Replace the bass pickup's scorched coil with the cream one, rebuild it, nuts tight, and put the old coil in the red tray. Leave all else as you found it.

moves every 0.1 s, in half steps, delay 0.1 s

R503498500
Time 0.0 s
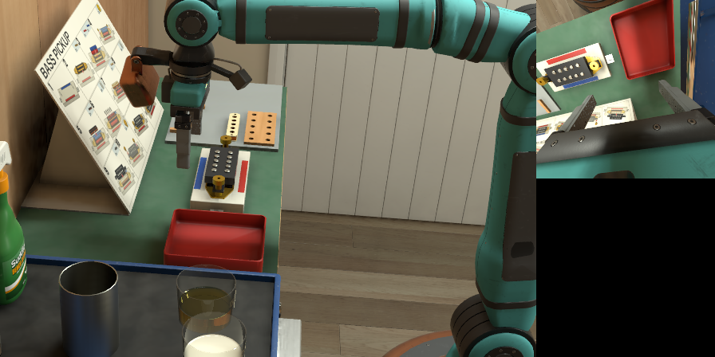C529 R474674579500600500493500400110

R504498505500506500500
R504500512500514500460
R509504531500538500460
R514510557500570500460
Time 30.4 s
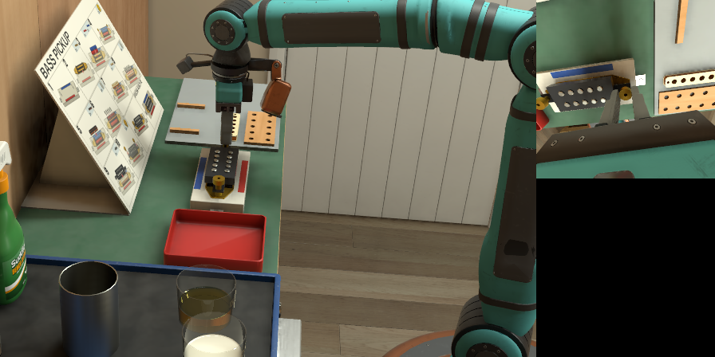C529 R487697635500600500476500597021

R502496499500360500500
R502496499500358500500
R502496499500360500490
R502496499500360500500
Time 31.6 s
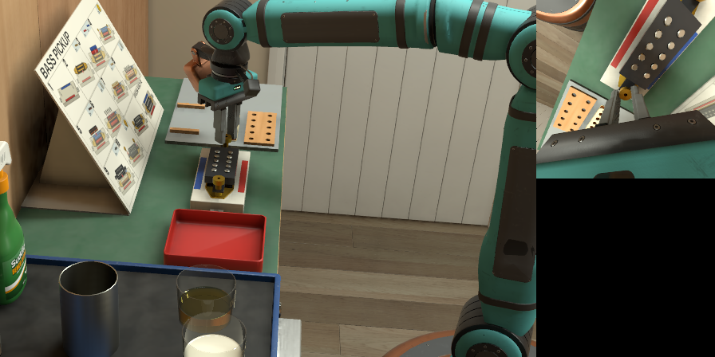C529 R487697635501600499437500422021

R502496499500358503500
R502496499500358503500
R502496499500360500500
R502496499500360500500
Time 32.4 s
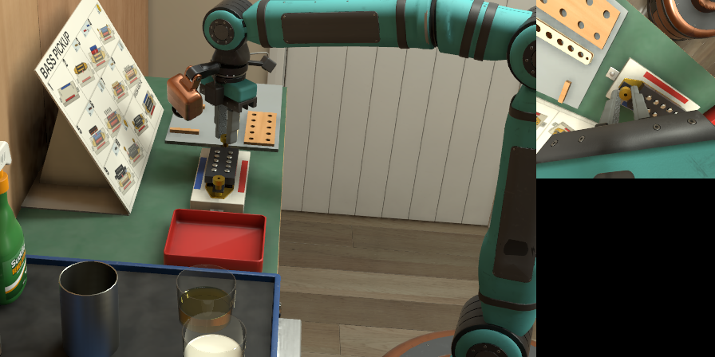C529 R487697635500600500577500436021

R502494499500360500500
R502498499500360500500
R502498499500360500500
R502498499500366500500
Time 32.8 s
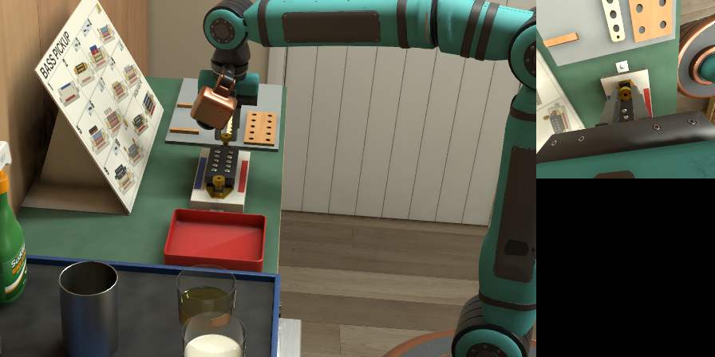C529 R487697635500600500600500509021

R503498500500402500500
R503498500500444500500
hold
hold
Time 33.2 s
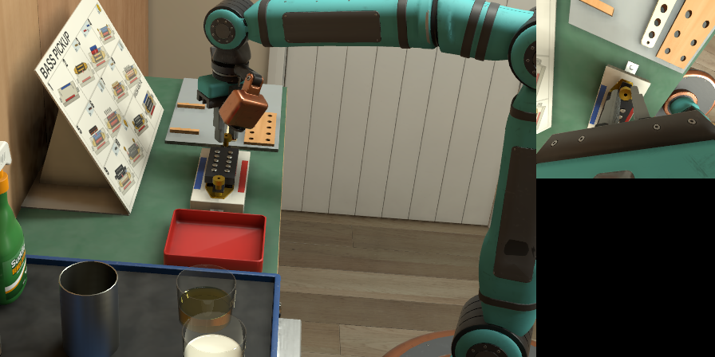C529 R487697635500600500582500557021

hold
hold
R502494499
R502488499
R502478499
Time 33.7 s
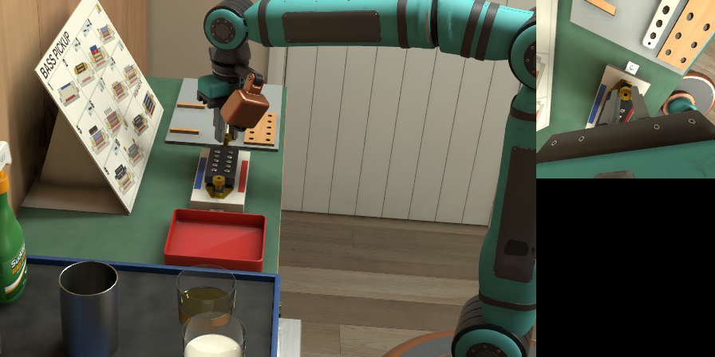C529 R487697635500600500582500558021

R502470499
R504470499500504500500
R507476499500512500500
R516486498500534500500
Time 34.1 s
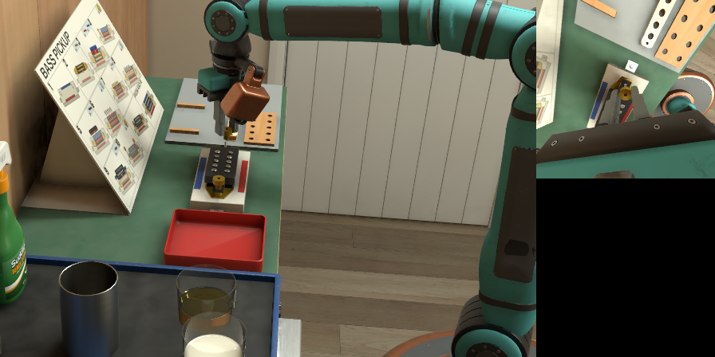C529 R488692635500600500583500556021

R526494498500558500500
R539500498500584500500
R547502499500602500500
R552502498500614500500
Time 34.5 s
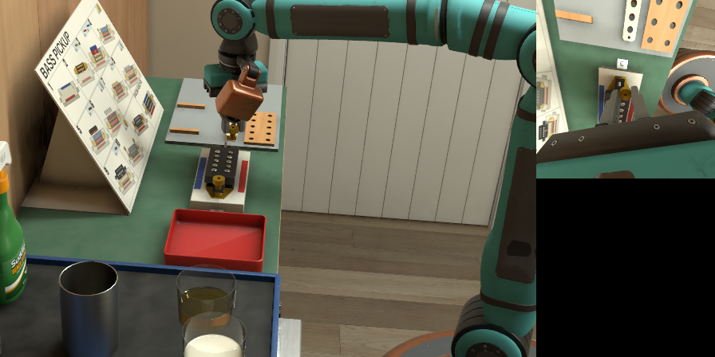C529 R491692635500600500596500528021

R552502498500618500500
R552504498500618500500
R552504498500618500500
R552508498500620500500
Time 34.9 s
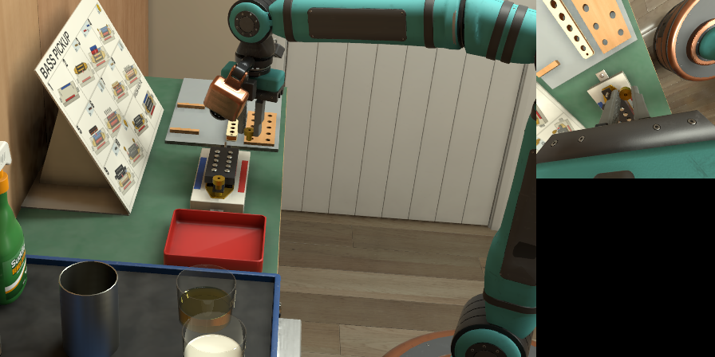C529 R500693634500600500590500457021

R549516498500620500500
R542532498500620500500
R530548497500620500500
R519558498500620500500
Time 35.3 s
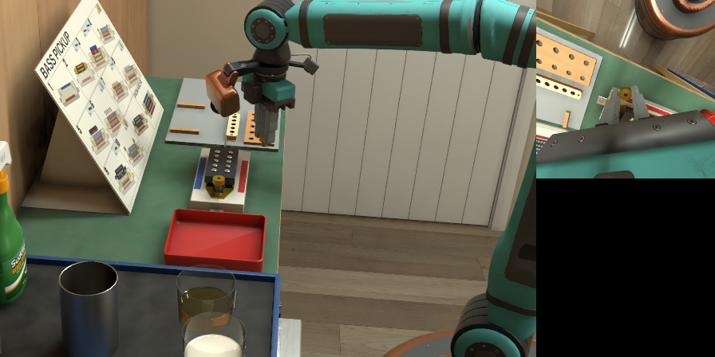C529 R507698634500600500545500411021

R509558498500618500500
R504548499500612500500
R503530500501600502500
R504516499503574500500
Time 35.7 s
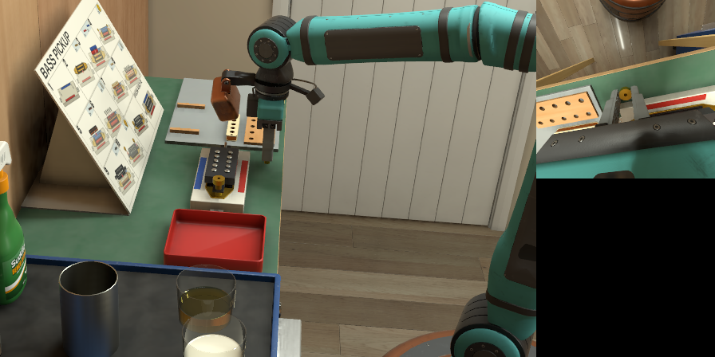C529 R508706634500600499484499401021

R503504498503548500500
R502500499500526500500
hold
hold
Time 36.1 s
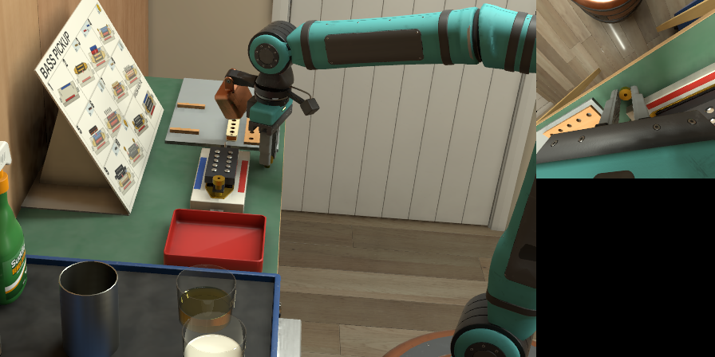C529 R508707634500600500463500407021

hold
hold
R502498499500500500512
hold
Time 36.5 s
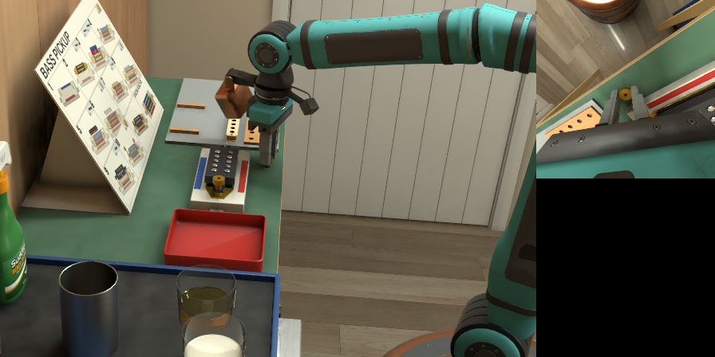C529 R508707634500600500462500407031

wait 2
R502494499
R502486499
R502468499500504500500
R502442499500512500500
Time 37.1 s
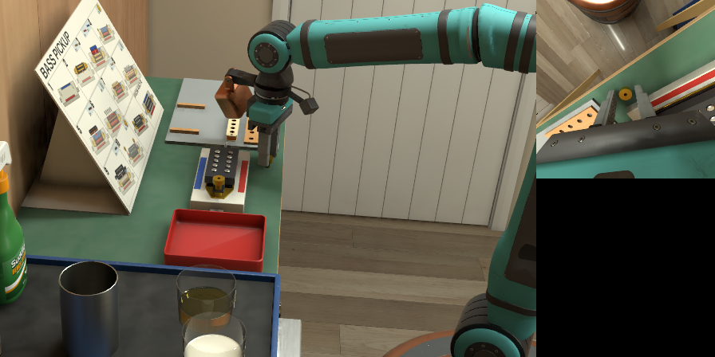C529 R508706634500600500462500407033

R499428496500532500500
R496426488500558500500
R483440465500584500500
R465462436500604500500
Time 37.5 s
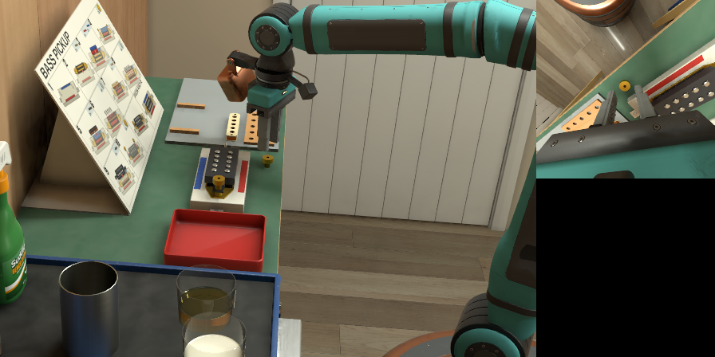C529 R508697634500600500450500414033

R449480405500612500500
R437492382500616500500
R430496370500616500500
R429498365500616500500
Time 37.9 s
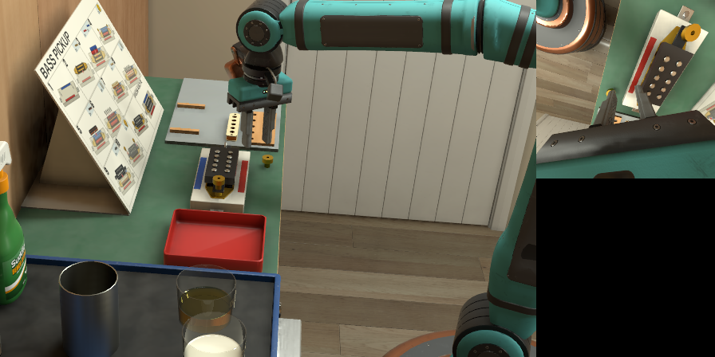C529 R499692619500600500407500463033

R432498373500616500500
R444498394498618501500
R459500421498616501500
R476506453498612501500
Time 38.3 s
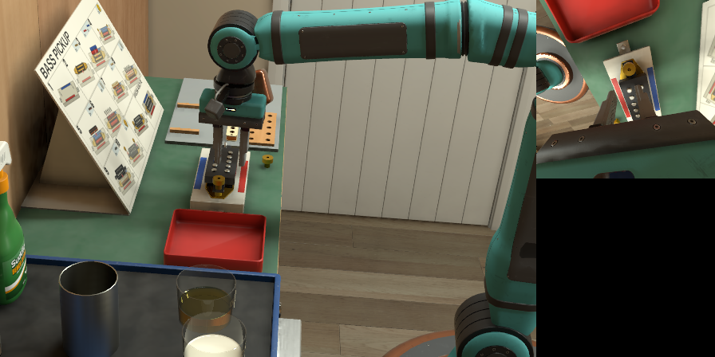C529 R489692600500600501403500526033

R489514476497598500500
R498524491497572500500
R500526497498546501500
R502522499
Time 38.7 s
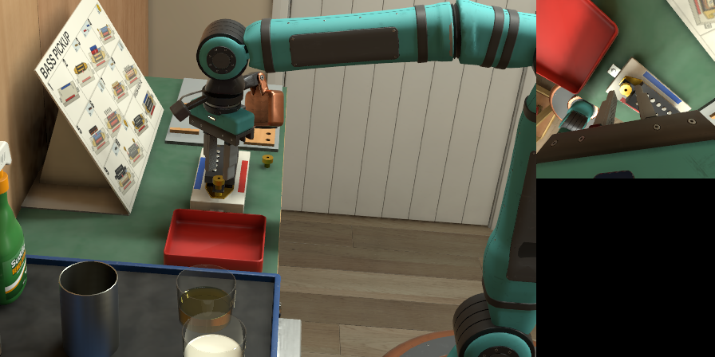C529 R486694596500600500426500568033

R503514500500510500500
R503508500
R501502502500500500475
R501500502500500500500
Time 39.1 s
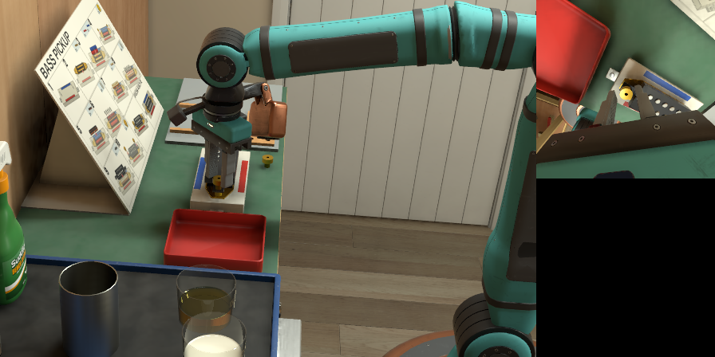C529 R486698596500600500434500575032

hold
hold
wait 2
R502498499500456500500
R502498499500410500500
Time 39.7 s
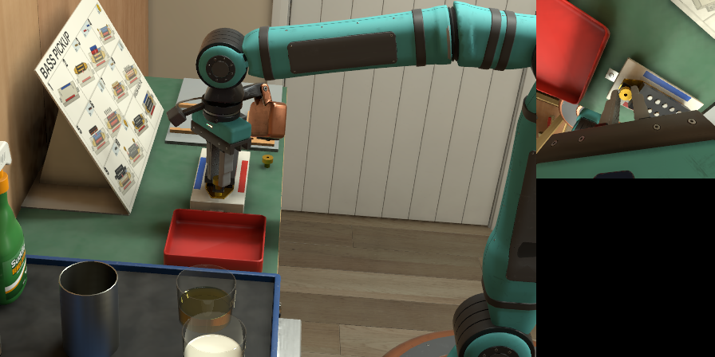C529 R486698596500600500434500575021

R502498499500372500500
R503498500500358500500
R503498500500354500500
R503498500500354500500
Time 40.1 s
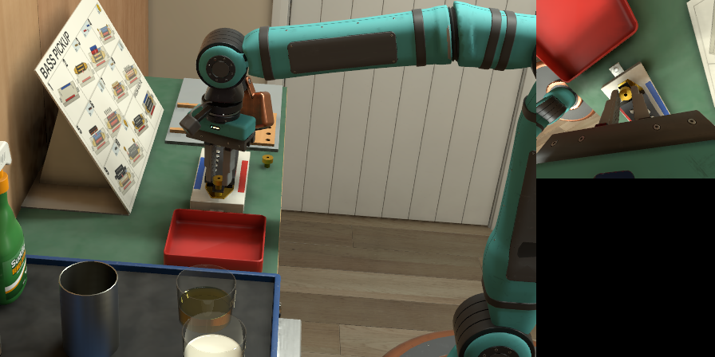C529 R486698596500600500404500528021

R503498500500354500500
R502498499500354500500
R502498499500352500500
R502498499500352500500
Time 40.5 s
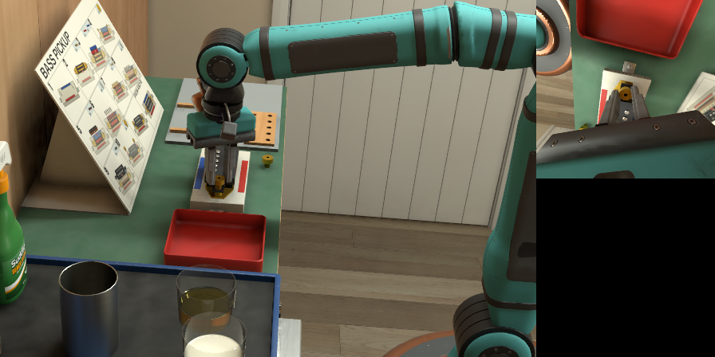C529 R486698596500600500413500450021

R502498499500352500500
R502498499500354500500
R502498499500354500500
R502498499500352500500
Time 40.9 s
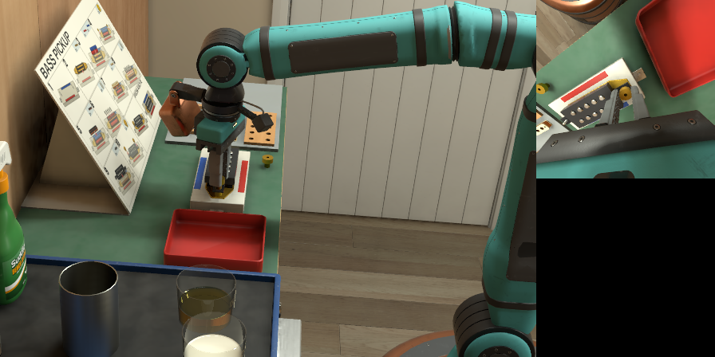C529 R486698596500600500487500401021

R502498499500352500500
R502498499500352500500
R502498499500354500500
R502498499500354500500
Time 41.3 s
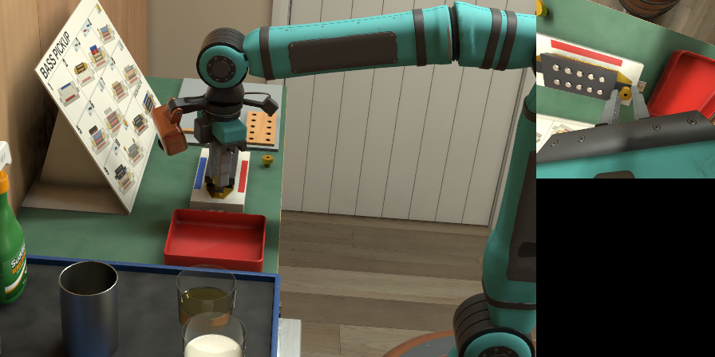C529 R486698596500600500563500422021

R502498499500354500500
R502498499500352500500
R502498499500352500500
R502498499500352500500
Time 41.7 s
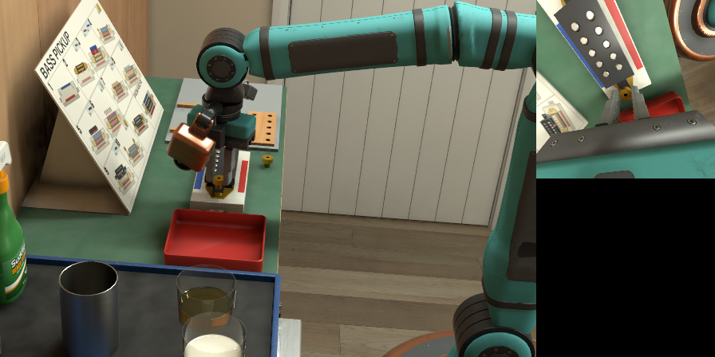C529 R486698596500600500598500482021

R502498499500352500500
R502498499500354500500
R503498498500354500500
R503498498500368500512
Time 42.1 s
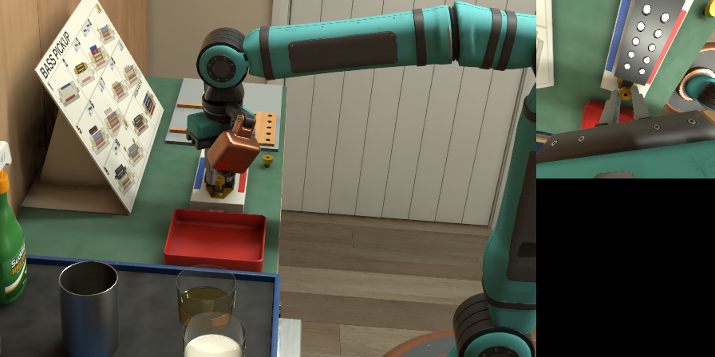C529 R486698596500600500581500559021

R503498498500444500500
R502498499500532500500
R500498500500604500500
R501498502500636500500
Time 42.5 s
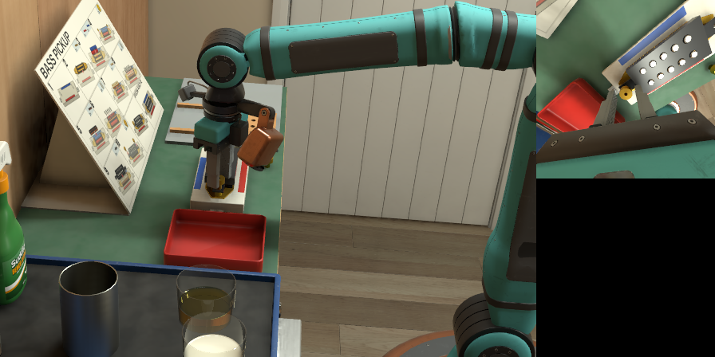C529 R486698595500600500549500587033

R503498500500648500500
R503498500500650500500
R503498500500652500500
R502498499500652500500
